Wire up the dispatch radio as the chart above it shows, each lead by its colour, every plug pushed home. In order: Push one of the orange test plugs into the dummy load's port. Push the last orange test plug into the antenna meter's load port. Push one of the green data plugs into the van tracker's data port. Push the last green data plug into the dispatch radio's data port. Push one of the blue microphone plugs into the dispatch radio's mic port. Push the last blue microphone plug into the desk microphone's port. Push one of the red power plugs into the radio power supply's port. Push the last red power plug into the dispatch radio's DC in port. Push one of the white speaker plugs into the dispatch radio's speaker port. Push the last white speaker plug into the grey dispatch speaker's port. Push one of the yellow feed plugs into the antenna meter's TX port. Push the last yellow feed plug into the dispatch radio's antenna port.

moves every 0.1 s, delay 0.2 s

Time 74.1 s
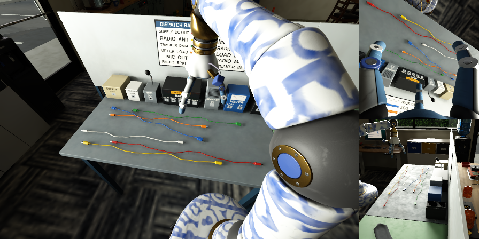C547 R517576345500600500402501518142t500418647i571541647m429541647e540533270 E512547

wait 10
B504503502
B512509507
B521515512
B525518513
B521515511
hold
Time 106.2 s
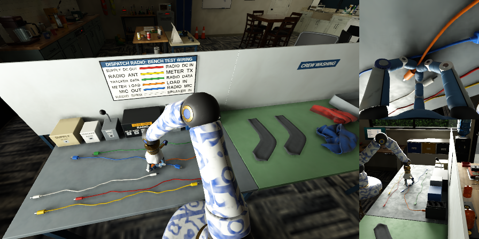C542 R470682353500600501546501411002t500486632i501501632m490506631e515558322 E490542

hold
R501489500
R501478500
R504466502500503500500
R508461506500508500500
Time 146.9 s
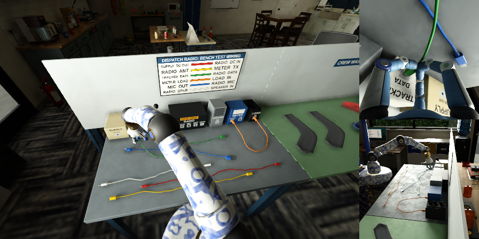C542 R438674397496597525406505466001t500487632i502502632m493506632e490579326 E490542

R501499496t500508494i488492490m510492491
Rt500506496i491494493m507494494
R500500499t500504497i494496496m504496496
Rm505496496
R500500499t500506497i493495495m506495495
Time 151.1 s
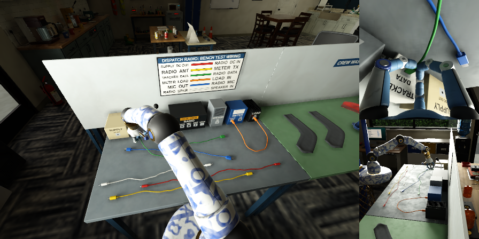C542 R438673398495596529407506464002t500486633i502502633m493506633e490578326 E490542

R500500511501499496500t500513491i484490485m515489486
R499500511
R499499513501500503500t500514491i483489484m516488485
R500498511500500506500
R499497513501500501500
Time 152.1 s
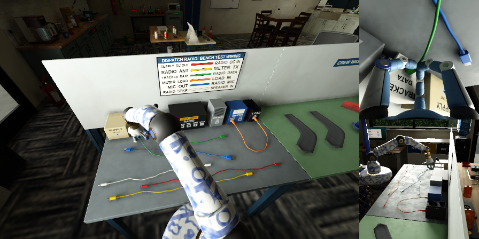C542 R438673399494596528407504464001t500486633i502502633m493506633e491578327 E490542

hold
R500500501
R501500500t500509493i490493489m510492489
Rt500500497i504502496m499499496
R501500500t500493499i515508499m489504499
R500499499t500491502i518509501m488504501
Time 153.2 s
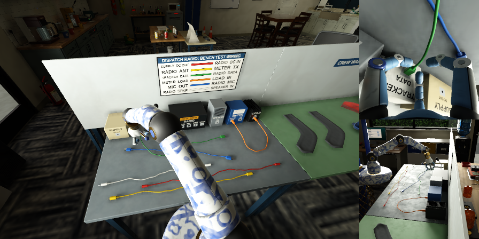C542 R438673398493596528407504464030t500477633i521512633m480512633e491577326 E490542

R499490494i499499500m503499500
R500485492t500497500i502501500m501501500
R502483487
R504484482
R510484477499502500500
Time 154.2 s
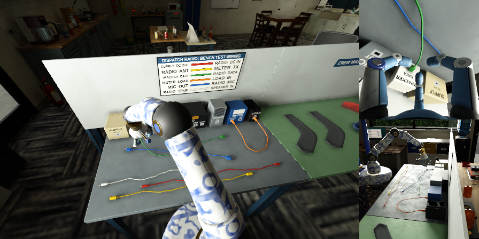C542 R449660385496596527403503474035t500475633i522513633m478513633e498560316 E490542

R562497512495523500500
R562497512495523500500
R562496512495523501500
R562497512496523501500
R562499512496523500500
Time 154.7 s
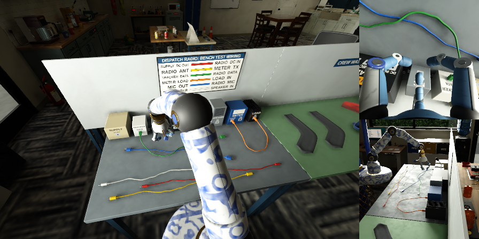C542 R480658390504598519401501515035t500475633i522513633m478513633e509555316 E490542

R561500512496523501500
R561503512496523502500
R562505512497523502500
R561508511498522502500
R561509511498522503500
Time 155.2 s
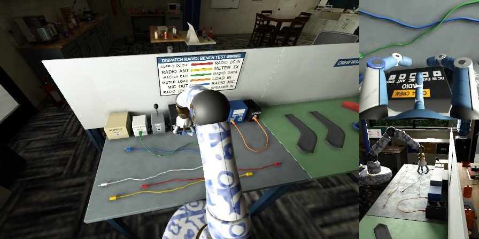C542 R512659397507599510416500554035t500475633i522513633m478513633e520555321 E490542

R562510511498523504500
R562510512498523504500
R561510512498523503500
R560510511498522503500
R558511510498521503500
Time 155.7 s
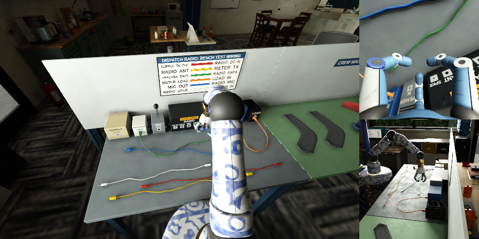C542 R544663403504600503445499583035t500475633i522513633m478513633e533561329 E490542

R553512509499519503500
R539516507499514502500
R525519504500510501500
R512520503
R504518501
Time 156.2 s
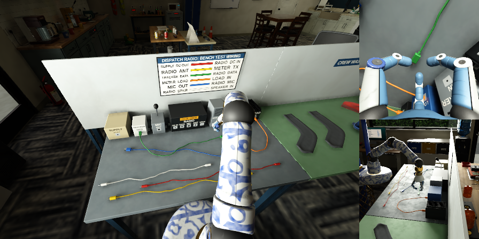C542 R568669408499600500473500596035t500475633i522513633m478513633e546573337 E490542

R500511500e497506504
hold
R499500500500500500500
hold
R499500500
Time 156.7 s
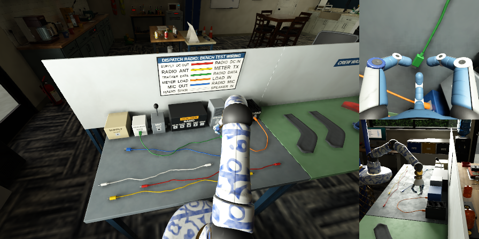C542 R571676409499600500477500597035t500475633i522513633m478513633e548578340 E490542

R490501498500499499500
R481504496
R485507497
R494510499t500504500i497498500m503498500
R500510500500500500500t500506500i495497500m505497500
R500507500
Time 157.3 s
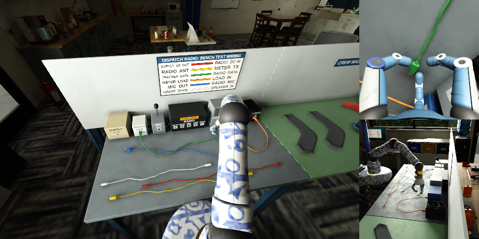C542 R567678408500600500476500597035t500475633i522513633m478513633e545576339 E490542

Rt500504499i495497499m505497499
Rt500503499i495497499m505497499
Rt500503500i495497500m505497500
Rt500498500i496498500m500499500
Ri496498500m499500500
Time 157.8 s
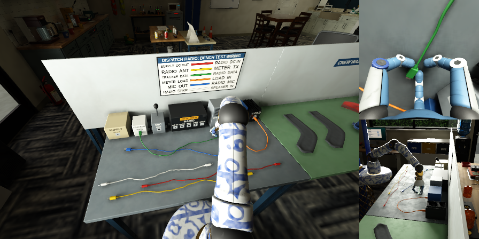C542 R566681407500600500476500597020t500481632i516509633m484509633e545578340 E490542

Ri495498500
Ri496498500
Ri496497500
Ri496497500
Ri496497500
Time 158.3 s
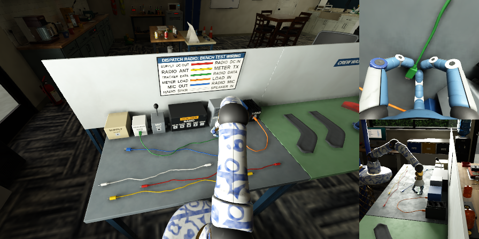C542 R566681407500600500476500597016t500479632i509506633m485509633e545578340 E490542

Rt500503499i498499498m504498498
Rt500507497i494497494m508495495
Rt500505500i498499500m504498500
Rt500500501i501501502m499500501
Rt500503499i498499499m503498498
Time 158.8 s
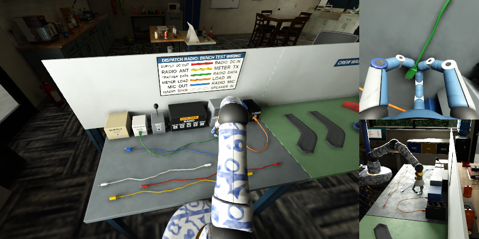C542 R566681407500600500476500597011t500481632i505502632m486508632e545578340 E490542

Rt500507496i492495494m508494494
Rt500509495i490494491m511493492
Rt500509495
R500494500i491494493
R500484500
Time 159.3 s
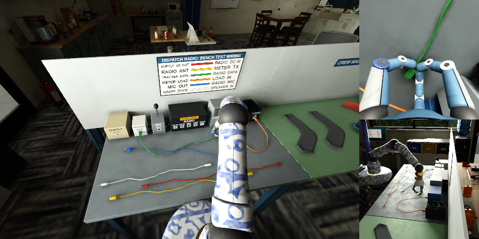C542 R566681407500600500476500597003t500485632i502501630m490507631e545578340 E490542

R498473499501498499500
R493464498501495499500m510493493
R483464497502488498500
R470473496504478496500
R459484495506469495500
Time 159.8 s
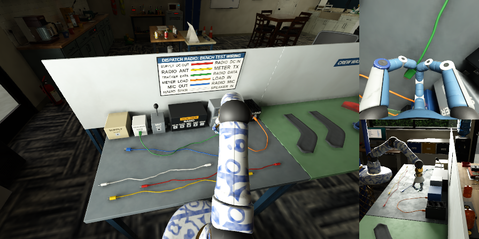C542 R565671407501600501473499596003t500485632i502501631m490507631e543572337 E490542

R452492493507464494500t500509495i490494492
R449497492508462493500
R447498492508461493500
R447498492508460493500
R448498493508460493500
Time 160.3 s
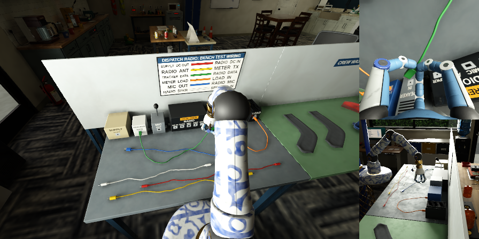C542 R544663404506599514427495568003t500485632i501501631m490506631e534558326 E490542

R449500493508461494500
R451501494508463494500
R459504497507469495500
R469507500505477497500
R479510503503484498500
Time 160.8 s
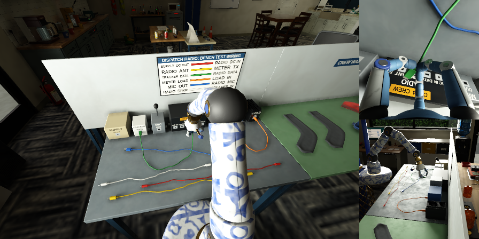C542 R518663401501595532400500503003t500485632i501501632m490507631e528552319 E490542

R486512506502490499500
R491515508501494499500
R495519510
R498521511
R498519511
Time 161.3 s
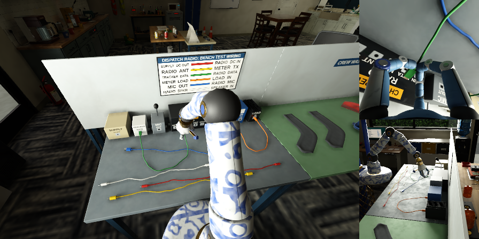C542 R506668403495593536403505475003t500485632i501501632m490507631e526555322 E490542

R499514508
hold
hold
hold
R500500500
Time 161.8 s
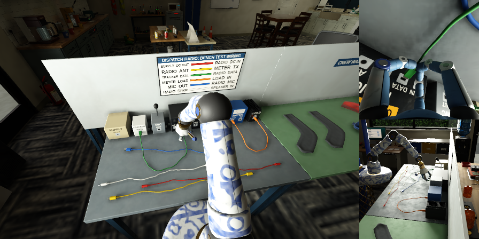C542 R505677407495593536403505475003t500485632i501501632m490507631e525561328 E490542

hold
hold
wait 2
R501500504499499498500
R501500507499498496500
R500500506499499496500
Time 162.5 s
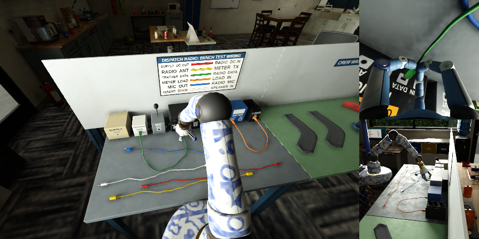C542 R505677407496593536403505475003t500485632i501501632m490507631e525561328 E490542

hold
hold
hold
hold
R500499501499499500500
R500498502
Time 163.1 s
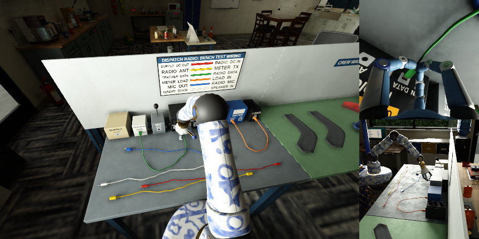C542 R506677409499594535404509473003t500485632i501501632m490507631e523563329 E490542

R499499504499499500500
R499500504
R499501504
R498501504
R498500504
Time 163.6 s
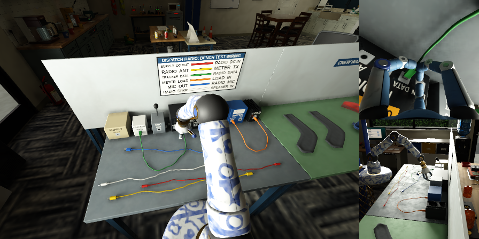C542 R505676410499594534404509472003t500485632i501501632m490507631e524564330 E490542

R499499504
R500497504500500501500
R500495504500500502500t500509495i490493491m510493493
R500493504500500503500
R500492504500500503500
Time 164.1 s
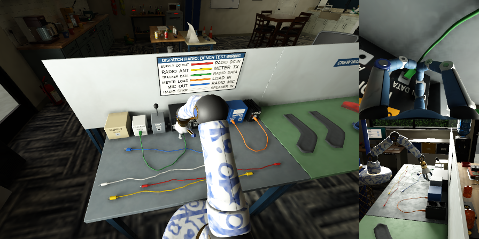C542 R505677411498594533404508472002t500485632i502501632m491506631e524565331 E490542

R500491504500500503500t500510494i489493490
R499491505500500504500t500509495i489493491
R500492505t500507496i492495494m505495495
R500493505501499503500t500506497i494496496m504496497
R500496505i493496495m505495496
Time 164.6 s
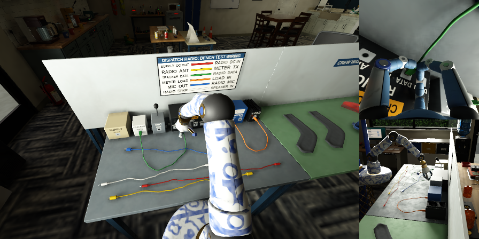C542 R505674411494595532404503473002t500485633i502501632m492507632e528563331 E490542

Rt500507496i492495494
Rt500508495i491495493m506494495
Rm507494494
Rt500509495i490494492m508493494
R499499504503500499500t500510494i489494491m508493493
R499499504505500497500t500510493i488493490m509493492
R499498505504500499500t500511493m510492492
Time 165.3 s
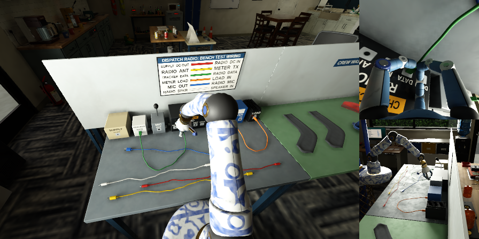C542 R505673411491594532404501472003t500485633i502501632m492507632e530563331 E490542

R499497507502499502500i487492489m510492491
R499498509501499500500t500512492i486492488m511492491
R498499508502500494500
R497498508501500498500t500513491i485491487m512491490
R498497510500500505500i484491486m512491489
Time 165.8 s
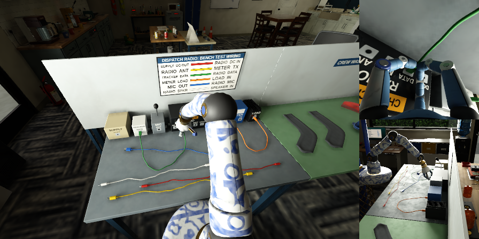C542 R504673412492593536404503472002t500485634i502501632m493507631e528562330 E490542

R498497512t500514490m513491488
R497497513502499499500i483491485m513490488
R499501501500500499500
hold
Rt500514490
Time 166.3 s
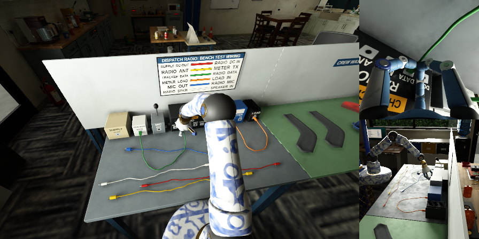C542 R504673414493593535404503473002t500485633i503501632m494507631e528563331 E490542

hold
hold
hold
R499500501t500512491i486492487m511491490
R500500500t500504495i498499494m502497495
Rt500495499i512507499m491503500
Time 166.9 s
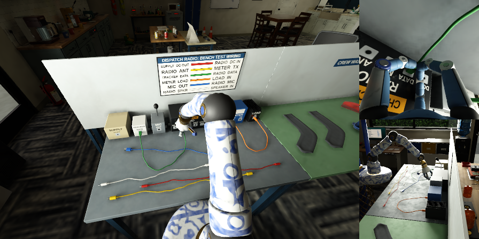C542 R505673412493593535404503473001t500485633i503501632m493506631e528563330 E490542

R500500499t500492501i517510501m488505502
Rt500492501i518511502m486505503
R500499499t500496500i510506502m488504503
R499498498i503502501m489503502
R499498496m491502502
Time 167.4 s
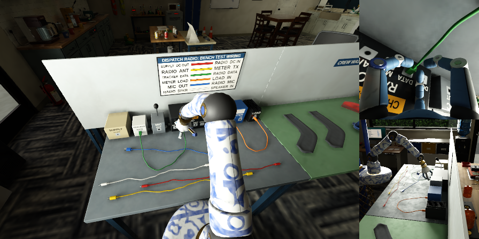C542 R505673412492593535404502473025t500478633i519511632m485511632e528562330 E490542

R500498496m493501501
R500496495m497500500
R500490494m503499499
R500484491t500497500i502501500m503500499
R502483486
